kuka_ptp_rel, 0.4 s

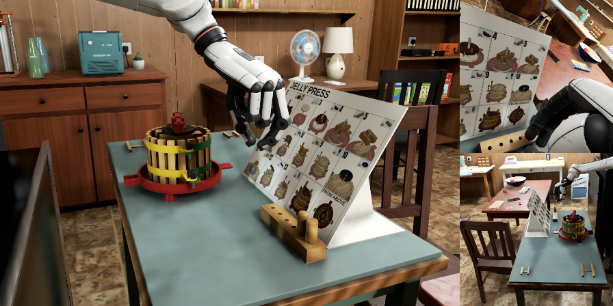R joints 24 32 72 -40 52 29, 738 -353 204, 2 -2 -100, 60 -80 3, 8, tips 23 56 172, 33 85 176, 9 86 175, -14 57 90, -30 56 81. Torso joints 400. Base. Camera 354 -974 414, 44 84 -31, 89 -46 0

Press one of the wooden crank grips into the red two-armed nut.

PTP_REL {A1 5.35, A2 6.19, A3 -6.94, A4 10.44, A5 -4.31, A6 -14.93}
GRIP(33.2)
SET_ring({ring_x 0.1, ring_y -0.2, ring_z 0.8})
